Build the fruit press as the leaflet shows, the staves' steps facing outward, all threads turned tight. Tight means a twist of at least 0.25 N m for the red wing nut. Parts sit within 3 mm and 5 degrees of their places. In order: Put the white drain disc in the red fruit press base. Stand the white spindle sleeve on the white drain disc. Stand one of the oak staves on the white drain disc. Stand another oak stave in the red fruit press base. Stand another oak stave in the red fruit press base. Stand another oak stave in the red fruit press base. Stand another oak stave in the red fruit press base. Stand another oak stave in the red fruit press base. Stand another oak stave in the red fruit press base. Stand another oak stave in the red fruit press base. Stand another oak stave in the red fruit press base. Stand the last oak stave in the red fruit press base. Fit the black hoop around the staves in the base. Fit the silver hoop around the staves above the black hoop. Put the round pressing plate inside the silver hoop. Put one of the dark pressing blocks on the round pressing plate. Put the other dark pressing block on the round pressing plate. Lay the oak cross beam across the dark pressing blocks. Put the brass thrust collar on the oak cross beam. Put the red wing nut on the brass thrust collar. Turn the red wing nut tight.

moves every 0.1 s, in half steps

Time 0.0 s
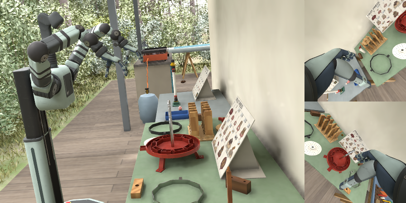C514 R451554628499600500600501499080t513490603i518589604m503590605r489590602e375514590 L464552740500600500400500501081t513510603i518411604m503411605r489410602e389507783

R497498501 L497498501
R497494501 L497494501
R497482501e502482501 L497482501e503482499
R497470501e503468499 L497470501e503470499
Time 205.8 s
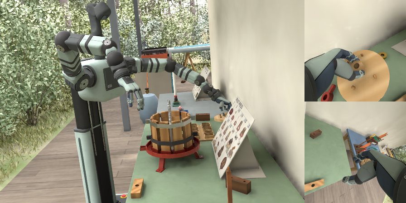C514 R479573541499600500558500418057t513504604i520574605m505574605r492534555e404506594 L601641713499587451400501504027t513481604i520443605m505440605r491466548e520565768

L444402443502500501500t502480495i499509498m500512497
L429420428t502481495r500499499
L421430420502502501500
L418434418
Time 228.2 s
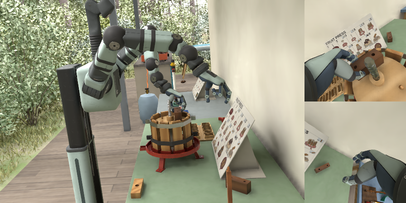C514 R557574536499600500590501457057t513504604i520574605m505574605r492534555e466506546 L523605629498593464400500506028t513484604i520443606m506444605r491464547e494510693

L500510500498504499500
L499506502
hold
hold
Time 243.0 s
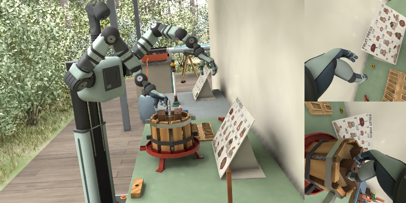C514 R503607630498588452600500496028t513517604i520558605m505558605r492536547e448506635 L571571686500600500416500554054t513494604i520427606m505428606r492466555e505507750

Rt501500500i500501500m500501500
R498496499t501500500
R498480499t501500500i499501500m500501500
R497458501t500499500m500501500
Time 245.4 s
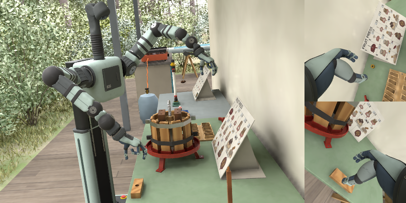C514 R469636563500600507600501495063t513501605i520577606m506577606r492534555e393540573 L571571685500600500416500554054t513494604i520427606m505428606r492466555e505507750

R498580423514502498500
R499582444512500499500
R498570468507500499500
R497554487505502498500
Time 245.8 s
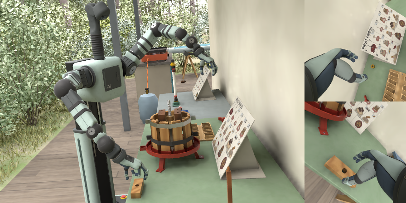C514 R469654550500599517600501495063t513501605i520577606m506577606r492534555e403555572 L571571685500600500416500554054t513494604i520427606m505428606r492466555e505507751

R499534497
R499520502
R499508502
hold
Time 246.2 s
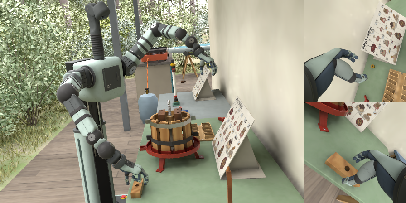C514 R469659550501598518600500494063t513501605i520577606m506577606r492534555e405560572 L570571685500600500416500554054t513494604i520427606m505428606r492466555e505507751

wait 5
R500496504
hold
hold
hold
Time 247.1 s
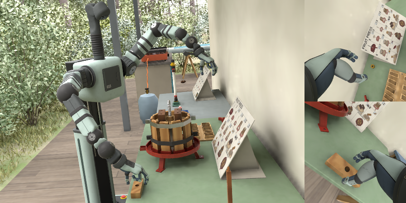C514 R469658550501598518600500494063t513501605i520577606m506577606r492534555e405560572 L571571685500600500416500554054t513494604i520427606m505428606r492466555e505507751

R500512500t500503500i500497500m500497500
R498524499t500504500i500496500m500495500
R497528501t500504500i500496500
R497524501t500504500i500496500m500495500
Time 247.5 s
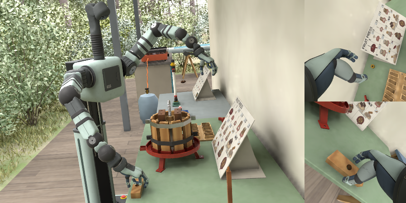C514 R469663550501598518600500494056t513504605i520574606m506573606r492534555e407563572 L571571685500600500416500554054t513494604i520427606m505428606r492466555e505507751

R497514501t500504500i500496500m500495500
Rt500504500i500496500m500495500
Rt500504500i500496500m500494500 L498498504
R498498504t500504500i500495500m500494500
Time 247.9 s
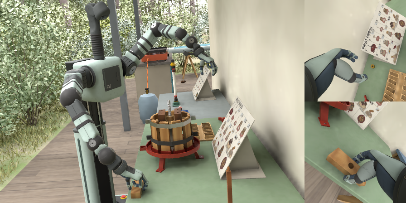C514 R469665550501598518600500494046t513509605i520569606m505567606r492534555e408565573 L571571685500600500416500554054t513494604i520427606m505428606r492466555e505507751

Rt500504500i500495500m500494500
Rt500504500i500495500m500494500
Rt500504500i500495500m500500499
Rt500499500i500495500
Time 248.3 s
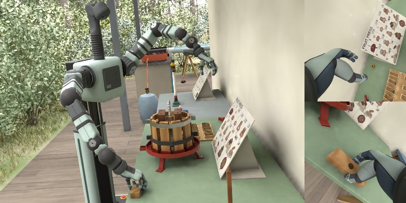C514 R469665550501598518600500494038t513512605i520563606m506562606r492534555e407565573 L571571685500600500416500554054t513494604i520427606m505428606r492466555e505507751

Ri500494500
Rt500507499i500497499m500496499
Rt501519497i499494498m500491498r500500498
Rt502529493i499490497m499487496
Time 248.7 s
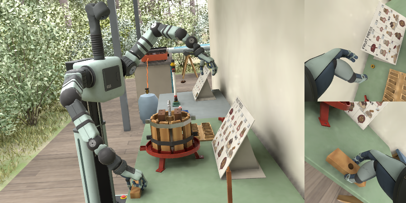C514 R469665550501598518600500494036t513513604i520561605m506561605r492534555e407565573 L571571685500600500416500554054t513494604i520427606m505428606r492466555e505507751

Rt502528493i499487497m499487496r500500497
Rt502528493i499486497m499486496
R499494502499498502500r500500498
R499478502r500500498
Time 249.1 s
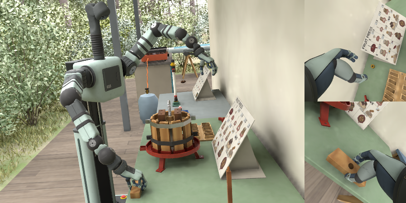C514 R469665550500598517600501494034t513514605i520560605m505560605r492534552e408565573 L571571685500600500416500554054t513494604i520427606m505428606r492466555e505507751

R502458505500494500500t502528492r500500498
R503432517500488500500e483450494
R504410533500480500500r500500498e478436495
R506398550500472500500
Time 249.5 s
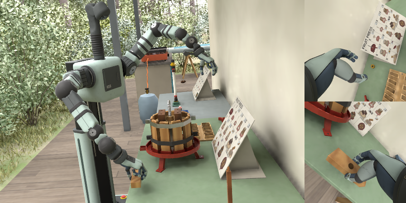C514 R470651553499598517600501503034t513514605i520561605m505561605r492534549e404554572 L571571685500600500416500554054t513494604i520427606m505428606r492466555e505507751

R510396565500464500500
R513398576500460500500r500501499
R514402583499456502500
R514406588499452502500
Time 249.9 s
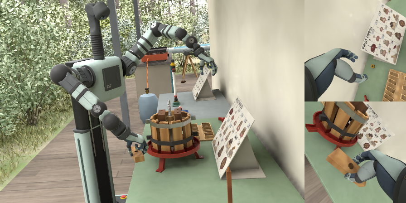C514 R472630568494599516595501531034t513514605i520561605m505561605r492535548e402537574 L571571685500600500416500554054t513494604i520427606m505428606r492466555e505507751

R513410589500450500500
R514412592500450500500m500486495r500501499
R515414595499448502500
R514418597501448503500
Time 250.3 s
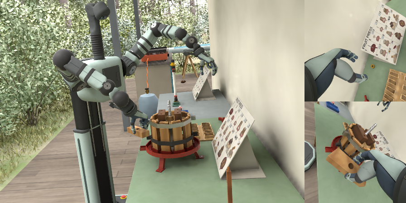C514 R475613585490599513580501560034t513514605i520561605m505561605r492535547e406523580 L571571685500600500416500554054t513494604i520427606m505428606r492466555e505507751

R515420599502448501500
R515420599500450500500
R516420598500452500500e537460539
R514422597500454500500e537468539
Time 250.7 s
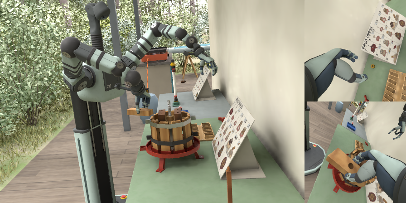C514 R479594609485599507547501588034t513514605i520561605m506561605r492536547e413512589 L571571685500600500416500554054t513494604i520427606m505428606r492466555e505507751

R513422598500454500500e538470541
R513422598500458500500
R514426597500464500500
R512436587500470500500
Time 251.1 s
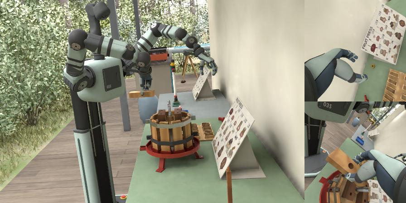C514 R483577630483599502517501598034t513514605i520561605m506561605r492536547e420505598 L571571686500600500416500554054t513494604i520427606m505428606r492466555e505507751

R510446574500478500500
R505462556502486501500
R504476538502490501500
R501490521
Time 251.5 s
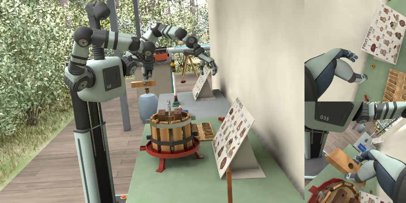C514 R485568643483599500504501600034t513514605i520561605m506561605r492536547e424503603 L571571686500600500416500554054t513494604i520427606m505428606r492466555e505507751

R499498511
hold
hold
hold
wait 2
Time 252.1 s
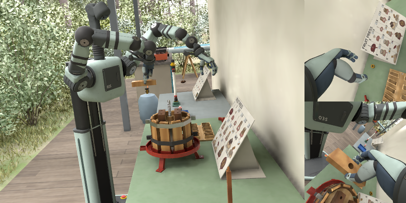C514 R485568644483599500504501600034t513514605i520561605m506561605r492536547e425503604 L571571686500600500416500554054t513494604i520427606m505428606r492466555e505507751

R495502497t503528492
hold
hold
hold
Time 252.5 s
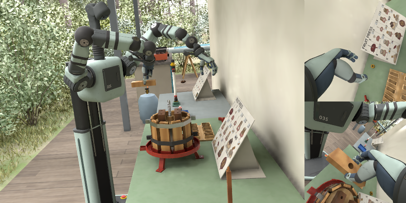C514 R485569644483599500504501600034t513514605i520561605m506561605r492536547e425503603 L571571686500600500416500554054t513494604i520427606m505428606r492466555e505507751

B503500500
B512499500
R499498497500498500500 B525498499
B535498499
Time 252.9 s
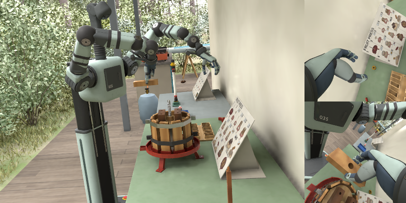C514 R490568640483599499503501600034t513514605i520561605m506561605r492536547e429503600 L575571682501600500416501554054t513494604i520427606m505428606r492466555e510507747

B540498499
R504502496 B539497499
B533497499
B522498499
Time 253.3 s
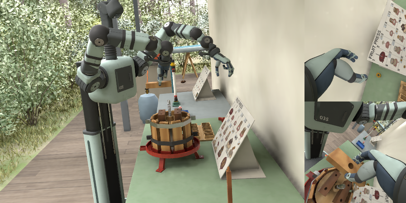C514 R504569630482598500504501600034t513514605i520561605m506561605r492536547e442503591 L590572671500600501416499554054t513494604i520427606m505428606r492466555e523507737

B509500500
hold
hold
hold
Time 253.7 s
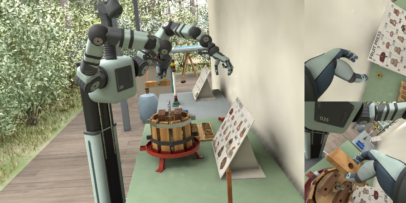C514 R503568630483599499504501600034t513514605i520561605m506561605r492536547e443503590 L589571672501600500416501554054t513494604i520427606m505428606r492466555e524507737

hold
hold
hold
hold
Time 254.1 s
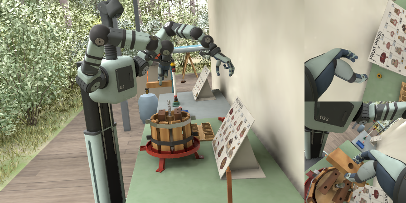C514 R505569629483598500504501600034t513514605i520561605m506561605r492536547e444503590 L590572671500600500416500554054t513494604i520427606m505428606r492466555e525507736

hold
hold
R505490494
R516486486
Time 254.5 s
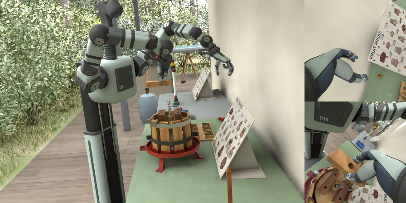C514 R505567629483599500504501600034t513514605i520561605m506561605r492536547e444503590 L590571671500600500416500554054t513494604i520427606m505428606r492466555e525507736

R530498477
R537518471
R533542474502502501500
R522558482
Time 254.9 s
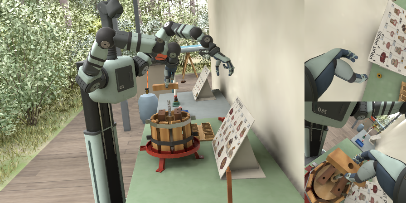C514 R513574623482598501505500600034t513514605i520561605m506561605r492536547e450507590 L590571671500600500416500554054t513494604i520427606m505428606r492466555e525507736

R509556491
R502542496
R496526498
R496514500
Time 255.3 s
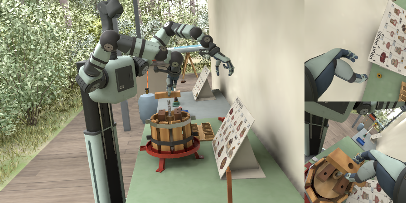C514 R514582622482598501505500600034t513514605i520561605m506561605r492536547e454510590 L590571671500600500416500554054t513494604i520427606m505428606r492466555e525507736

R497506501
hold
hold
hold
Rm499485494
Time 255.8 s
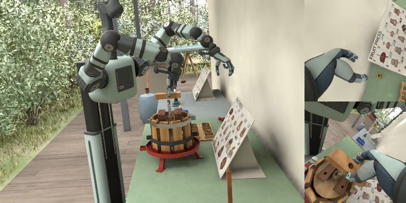C514 R514583622482598501505500600034t513514605i520561605m506561605r492536547e455510590 L590571671500600500416500554054t513494604i520427606m505428606r492466555e525507736

hold
hold
R497502501501498498500
R498506504503498499500
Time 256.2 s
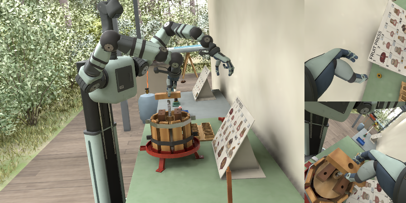C514 R514583623483598501504500600034t514514605i520561605m505560605r492536547e455511590 L590571671500600500416500554054t513494604i520427606m505428606r492466555e525507736

R498510504
R497512501
R496512500
R496512500
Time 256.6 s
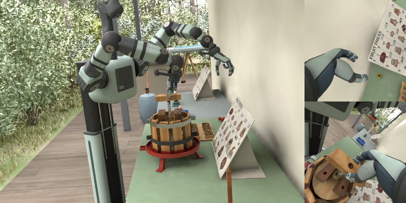C514 R514586623482598502504499600034t514514605i520561605m505560605r492536547e456512589 L590571671500600500416500554054t513494604i520427606m505428606r492466555e525507736

R498512499
R498510499
hold
hold
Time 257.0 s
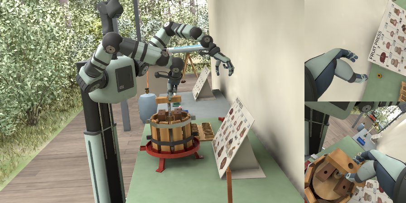C514 R514588623482598502504499600034t514514605i520561605m505560605r492536547e457513589 L590571671500600500416500554054t513494604i520427606m505428606r492466555e525507736

hold
R496512500
R497530501
R497544501
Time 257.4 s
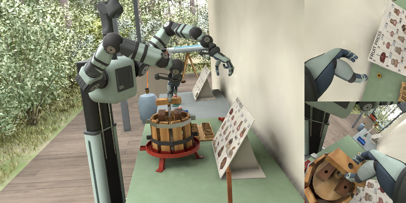C514 R514590623483598502504499600034t514514605i520561605m505560605r492536547e458514589 L590571671500600500416500554054t513494604i520427606m505428606r492466555e525507736

R498548499
R496540498t501528492
R496526500
R496512500
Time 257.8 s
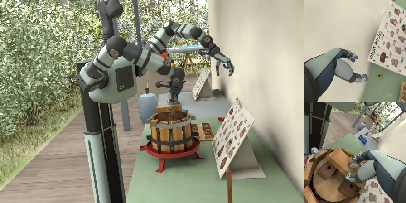C514 R514600623482598502504499600034t513514605i520561605m505560605r492536547e461517589 L590571671500600500416500554054t513494604i520427606m505428606r492466555e525507736

hold
hold
Rt501521495i499490497m500489496 L504510502
Rt500507499i499496499m500496499 L511526505
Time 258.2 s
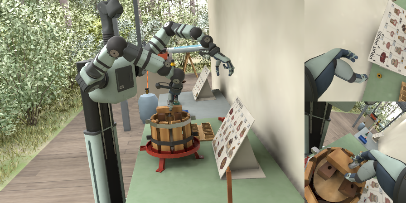C514 R514600623482598502504499600034t513513605i520560605m505560605r492536547e461517589 L590572671500600500416500554054t513494604i520427606m505428606r492466555e525508736

R498496499t501500500i500501500m500501500 L520556510
R497494501t501500500 L525584513
R497480501t501500500i500501500m500501500 L530604515
R496460498500502500500t500500499i500501500m500501500 L532616516
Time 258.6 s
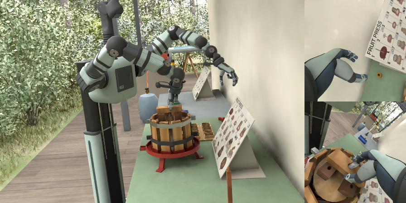C514 R514599623482598502504499600038t514511605i520562605m505562605r492536547e460516589 L596589674500600500416500554054t513494604i520427606m505427606r492466555e531515736

R496432494501518498500t500498500i500503500m500503500 L532620516
R493412487499536497500t499495500i500507500m500506500r500499502 L530622515
R488410470500550496500t499494500i500509500m500508500r500499504e422470468 L527620513
R487418451500558496500t499497500r500499504e417478465 L525620513
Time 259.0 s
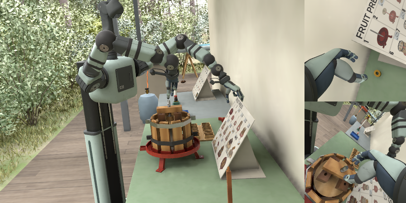C514 R514582620485599505527499596048t513508604i520569605m506568605r492535549e447509585 L604616677500600500416500554054t513494604i520427606m505427606r492466555e540530732

R486442435497560496500i500503500m500504500r500499505e421484469 L523622512
R488466427497560496500r500499504e429492476 L521624511498498499500
R488484422497560496500r500499504 L518620509
R487492424497560496500r500500502 L513610506
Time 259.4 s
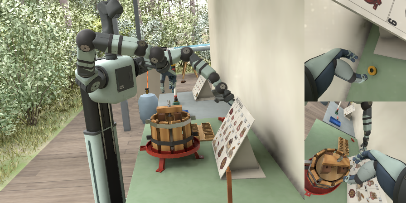C514 R512573604491599509567499574052t513506604i520572605m506571605r492534554e430507579 L609643679499600500416500554054t513494604i520427606m505427606r492466555e545549725

R488494427497560496500 L505584503
R487494428496560498500 L500560500
R486494430496560498500 L498536499
R488494431496560498500 L497520501
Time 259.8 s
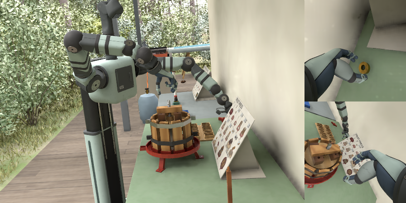C514 R510572588497600509593499537052t513506604i520572605m506572605r492534555e418507577 L611658680500600499416500553054t513494604i520427606m505427606r492466555e546562721

R489494432496560500500 L498508499
R489496432496560500500
R488496429496560500500
R488494429495560502500
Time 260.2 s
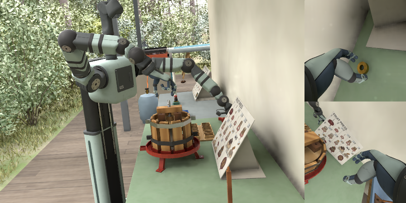C514 R508572573501600507600500492052t513506604i520572605m506572605r492534555e413505578 L611660679500600499415500553054t513494604i520427606m505427606r492466555e546563720

R489492428495560502500
R488494425495560502500e519492507
R487494419495560502500
R488496413496558503500
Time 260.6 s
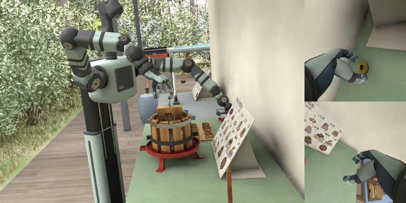C514 R505570556501600503586500448052t513506604i520572605m506572605r492534555e416503581 L611659679500600499415500553054t513494604i520427606m505427606r492466555e546563720

R488498413496554503500
R488500418496548503500
R490504435497536501500
R492510453499524502500
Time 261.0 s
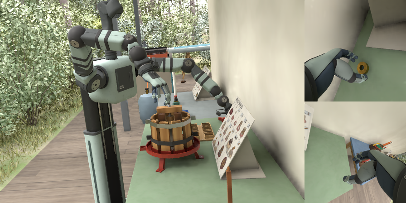C514 R504571538500600501562500422052t513506604i520572605m506572605r492534555e424503582 L611660679500600499415500553054t513494604i520427606m505427606r492466555e546563720

R493512474499514502500
R495510488498508499500
R496506498
R497502501500500500500
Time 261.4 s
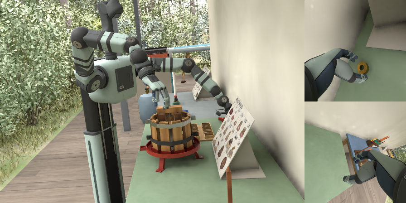C514 R503573534500600500557500418052t513506604i520572605m506572605r492534555e426504581 L611660679500600499415500553054t513494604i520427606m505427606r492466555e546563720

hold
hold
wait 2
R498498504
L496498498
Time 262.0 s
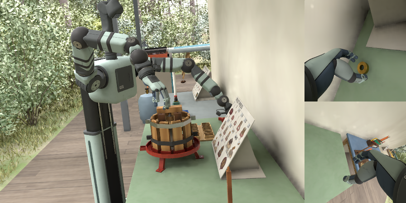C514 R503573534500600500557500418052t513506604i520572605m506572605r492534555e427504581 L611659679500600499415500553054t513494604i520427606m505427606r492466555e546563720

hold
R497498501
hold
hold
L499508502t500496500i500502499m500504499
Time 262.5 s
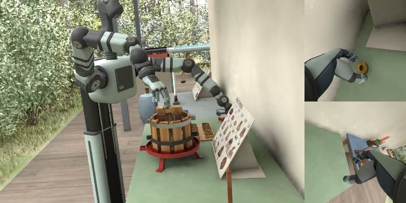C514 R503573534500600500557500418052t513506604i520572605m506572605r492534555e427504581 L611660679500600499415500553054t513494604i520427606m505428606r492466555e546563720

L501520503t500494500i500503499m500505499
L499524502498502499500i500504500m500505500
L499520502t499495500i500506500m500505500
L499512502t499496500m500504500
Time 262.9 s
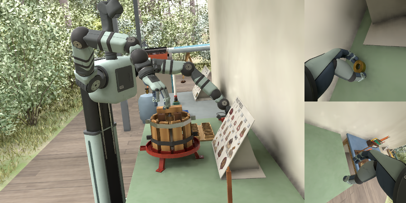C514 R503573534500600500557500418052t513506604i520572605m506572605r492534555e427504581 L611665679500600499416501554042t513488604i520433605m505434605r492466555e545568719

Lt500496500i500505500m500505500
L497500501t500496500i500505500m500505500
Lt500496500m500504500
Lt500496500i500504500m500505500
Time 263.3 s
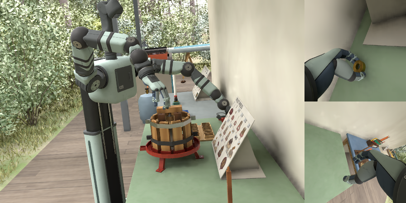C514 R503573534500600500557500418052t513506604i520572605m506572605r492534555e427504581 L611665679500600499416501554035t513487604i520438605m505439605r492466555e545569719

Lt500495500i500504500
Lt500495500i500504500m501500500
Lt500499500i500505500m500499500
Lt500495499i500501499m500503499
Lt501487498i499504499m500507499r500499498
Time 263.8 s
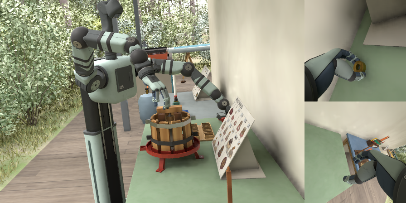C514 R503573534500600500557500418052t513506604i520572605m506572605r492534555e427504581 L611665679500600499416501554032t513486605i520442605m505441605r492466555e545569719

Lt502479495i499508498m500510497r500500497
Lt502478495
L497496501t502478495i499510498m499510497r500500498
L497480501r500500498
